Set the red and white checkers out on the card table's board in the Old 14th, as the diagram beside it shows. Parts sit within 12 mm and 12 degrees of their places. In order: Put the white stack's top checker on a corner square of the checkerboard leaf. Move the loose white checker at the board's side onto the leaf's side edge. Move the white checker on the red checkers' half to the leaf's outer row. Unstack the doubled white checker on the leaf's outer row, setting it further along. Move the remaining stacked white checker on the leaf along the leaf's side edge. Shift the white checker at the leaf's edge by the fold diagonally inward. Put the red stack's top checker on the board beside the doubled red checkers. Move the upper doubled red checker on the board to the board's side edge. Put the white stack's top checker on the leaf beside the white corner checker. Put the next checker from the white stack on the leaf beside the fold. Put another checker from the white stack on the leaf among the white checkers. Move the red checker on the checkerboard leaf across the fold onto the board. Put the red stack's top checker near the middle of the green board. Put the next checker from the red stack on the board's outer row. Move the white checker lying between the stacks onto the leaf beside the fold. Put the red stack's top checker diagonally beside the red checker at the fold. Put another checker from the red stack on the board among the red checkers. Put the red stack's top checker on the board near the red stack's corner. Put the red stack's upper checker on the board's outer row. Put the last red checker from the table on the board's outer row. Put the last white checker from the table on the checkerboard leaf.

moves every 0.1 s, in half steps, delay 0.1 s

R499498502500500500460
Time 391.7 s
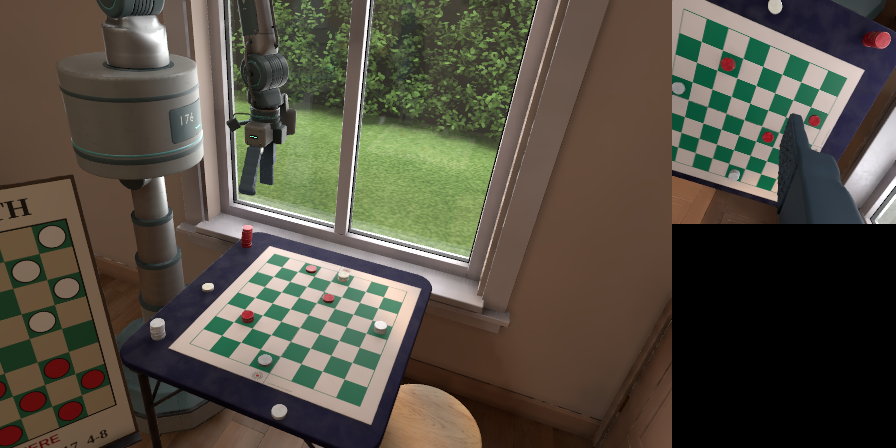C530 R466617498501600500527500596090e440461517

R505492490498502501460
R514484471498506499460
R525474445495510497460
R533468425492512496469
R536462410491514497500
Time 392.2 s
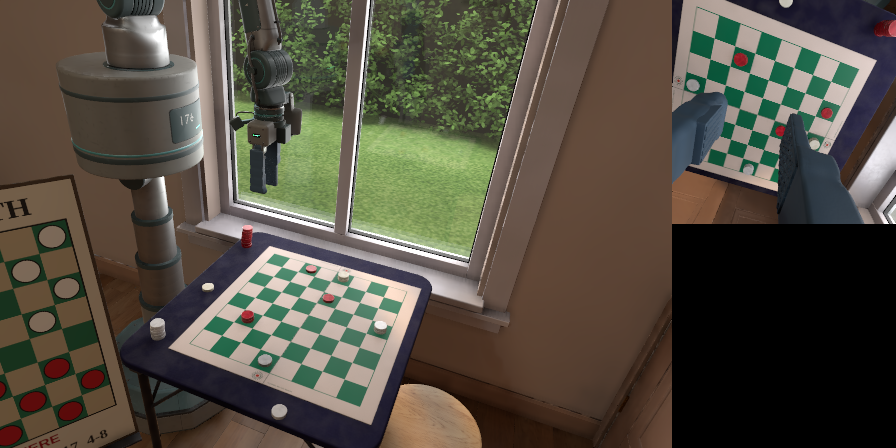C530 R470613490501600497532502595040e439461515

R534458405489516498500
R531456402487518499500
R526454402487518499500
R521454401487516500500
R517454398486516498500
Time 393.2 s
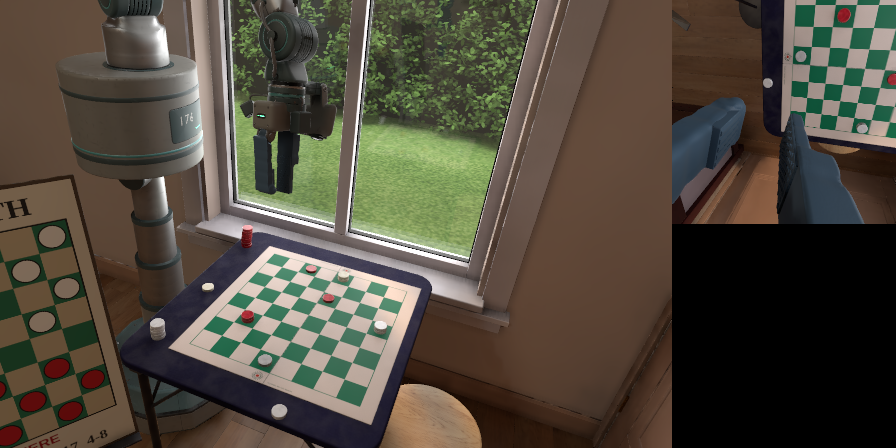C530 R481591436499597475560520577033e432463505

R494448400483520500500
R489446402482520499500
R485444401482522500500
R480444403482522500500
R478444405480522500500
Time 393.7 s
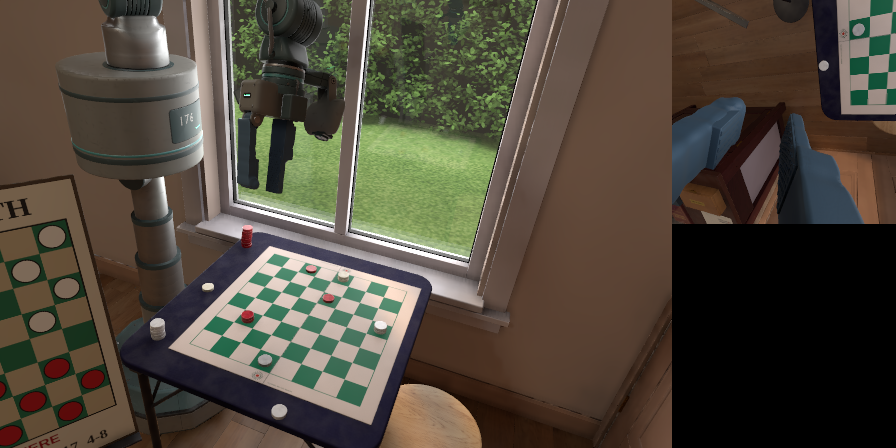C530 R479577409493592462573530561033e430468499

R472444406479522499500
R467442408479524500500
R462440409477526499500
R460440412478526498500
R455438415477526498500
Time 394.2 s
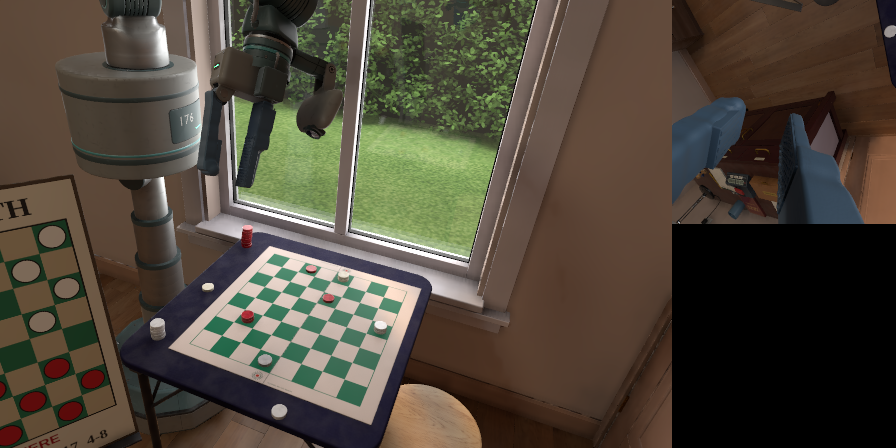C530 R471563384484585449585538537033e428475492

R449438418477526499500
R444438423475528499500
R441440430476528498500
R447448444479524498500
R455460460481520498500
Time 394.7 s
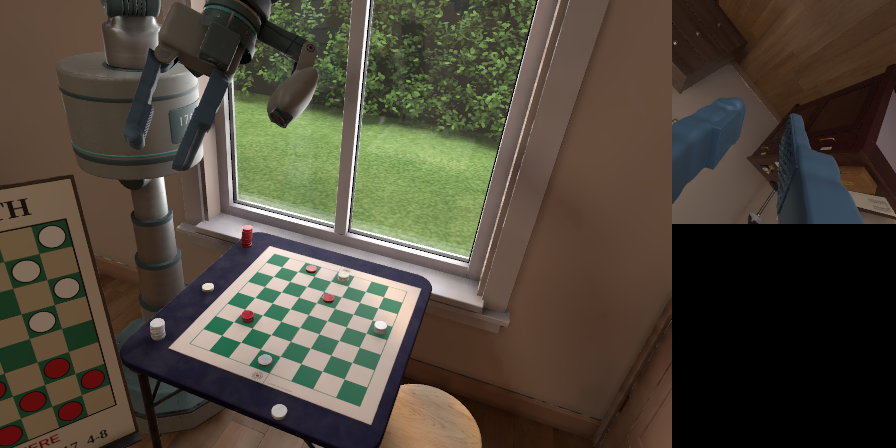C530 R457548363471574439591541507033e425486484

R470474477487512499500
hold
hold
hold
R496496505
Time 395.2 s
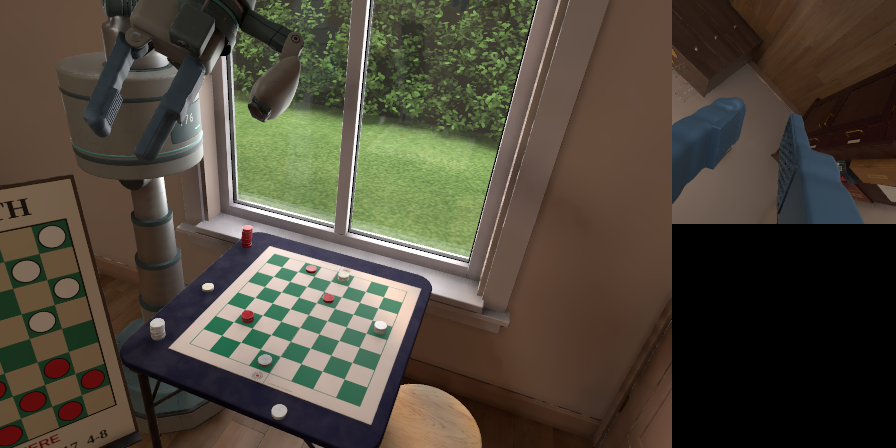C530 R452544358467570437591541498033e424490482

hold
R495496507
R495494509
R492494510
hold
hold
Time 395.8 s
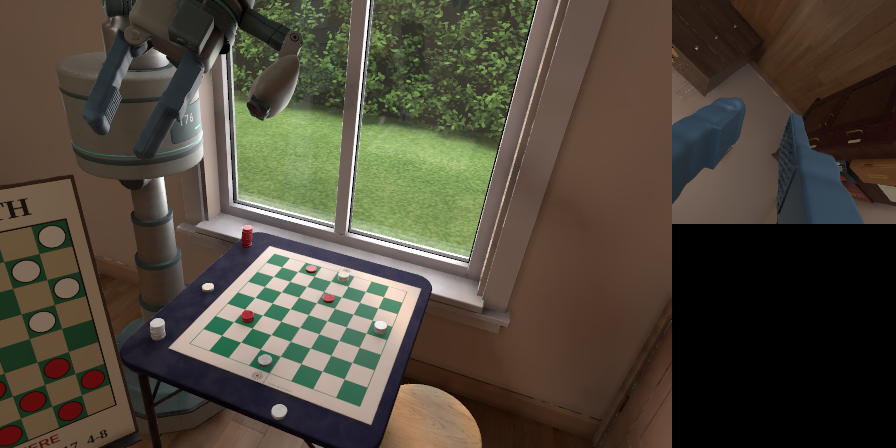C530 R452543359467570436591541498033e424489482

R498496506
hold
R498498510503498499500
R499508521506494500500
R500516536515490501500
R501528554521484501500
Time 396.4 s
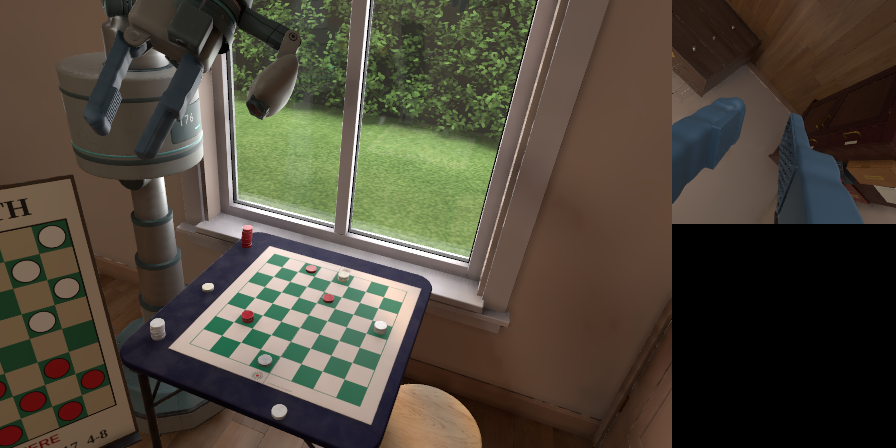C530 R452544360469571437591541500033e423486483

R500532565525480501500
R498536577528478501500
R496536586529478500500
R494536593530480497500
R490536599530480498500
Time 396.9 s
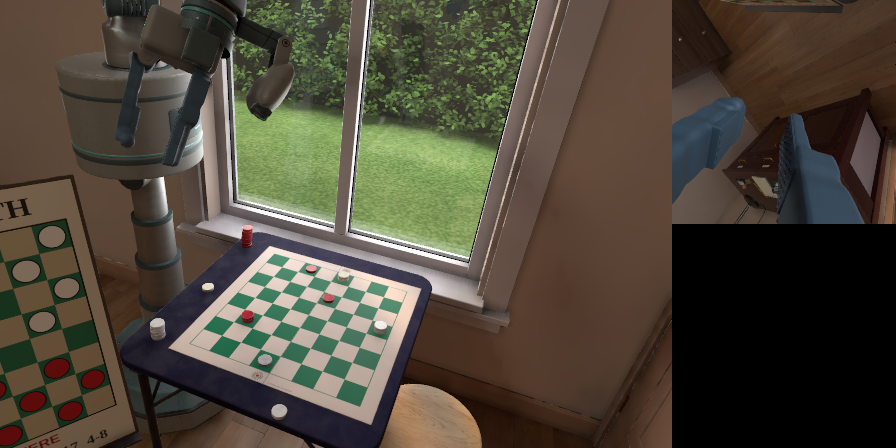C530 R452554376477583449588539525033e420472489

R488534603530480496500
R488532607528480496500
R484526608527482496500
R482524609525482495500
R481522609523484495500
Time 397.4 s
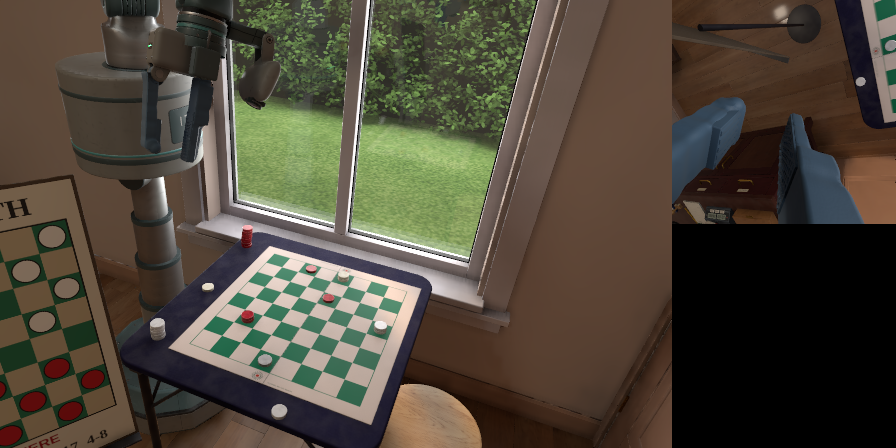C530 R450563402487594468582528549033e414457497

R480520607525484494500
R479518608523486493500
R477518607521486494500
R478516610519486493500
R478514609519488493500
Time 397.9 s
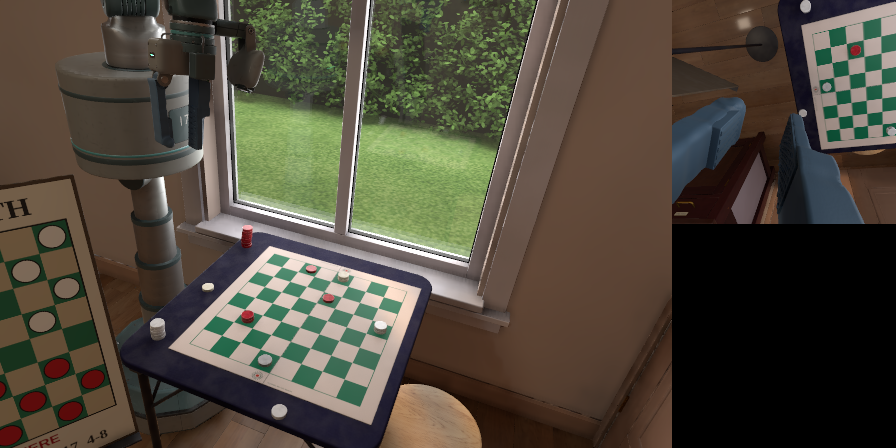C530 R445569430496599485575513564033e408447506

R477512607520488494500
R475512607518488493500
R473510606517490491500
R473510607517490492500
R474510607516490491500
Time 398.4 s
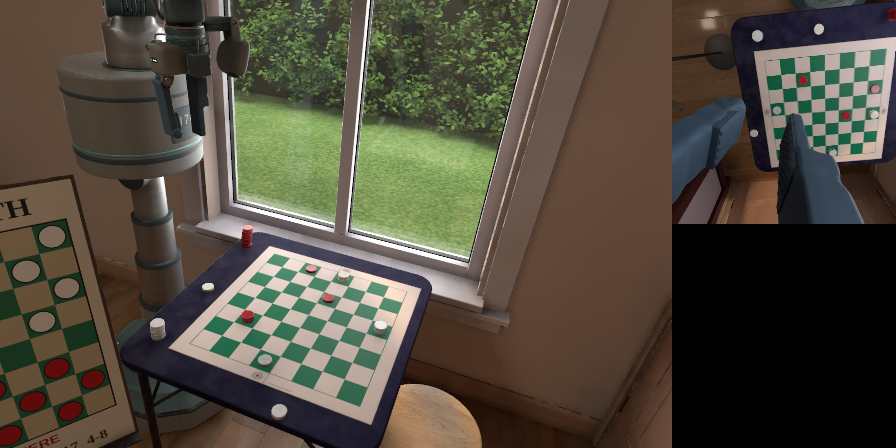C530 R439573457503600500568498573033e403438515

R472510606516490491500
R472510605513492491500
R470514604513492491500
R471518600512492493500
R474520588511494494500
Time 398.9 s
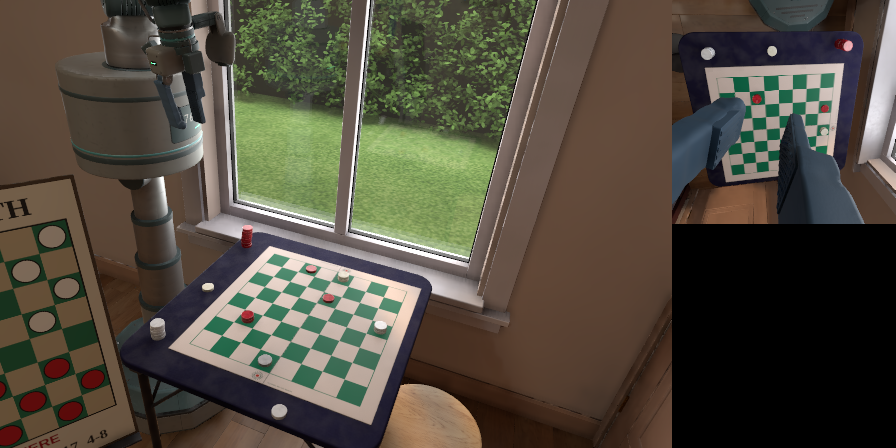C530 R432577485511599513561483577033e398433522

R478526566506496495500
R485524542505498496500
R492514519
hold
hold
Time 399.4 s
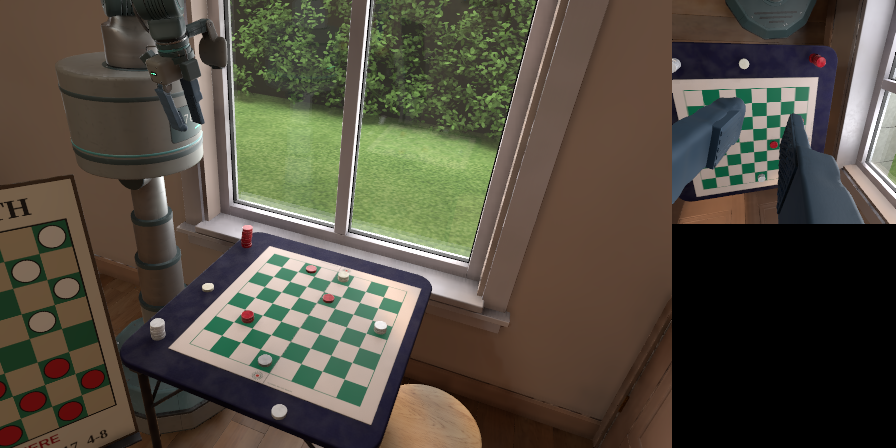C530 R427583499514597518558477578033e398433522

hold
hold
hold
R501498502
hold
hold
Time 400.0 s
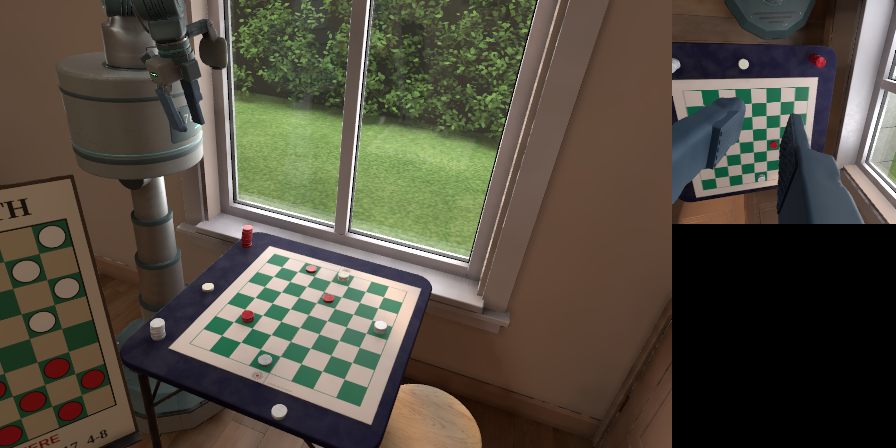C530 R428583499514597519558477578033e398433522

R500498503
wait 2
B500494500
B500483500
B500468500
B500455500
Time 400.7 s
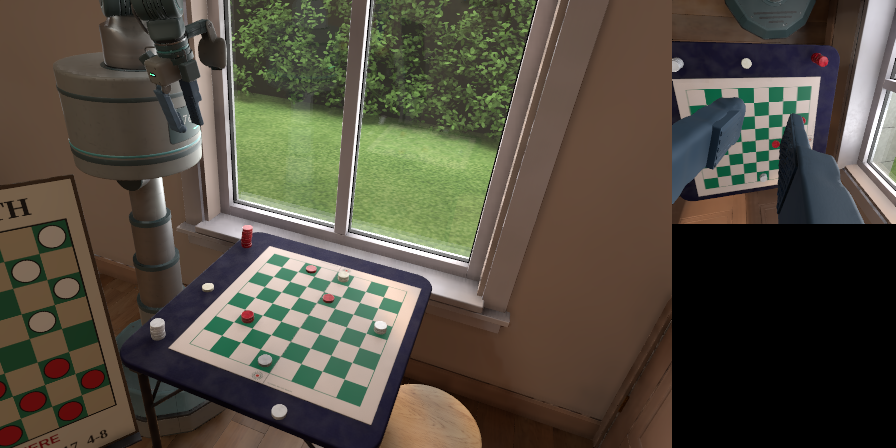C530 R427582496514597518558477578033e398433519

B500446500
B500440499
B500439499
B499441500
B499448500
